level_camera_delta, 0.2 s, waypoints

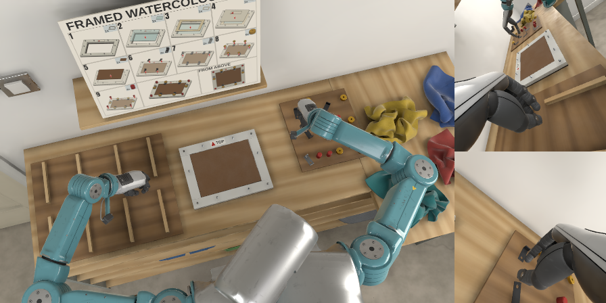R 242 1279 595, -1 100 0, -12 0 99, 7, tips 15 31 124, 16 63 125, 6 44 74. L -269 1250 351, 0 100 0, -81 0 -58, 6, tips 15 -37 125, 24 -57 125, 6 -57 126. Base. Camera 2159, 0 93 36, 100 0 0

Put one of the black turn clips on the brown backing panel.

R551499542501533499500t500501500i500500500m500500500 L500500500500500500499t500500500i500500500m500500500
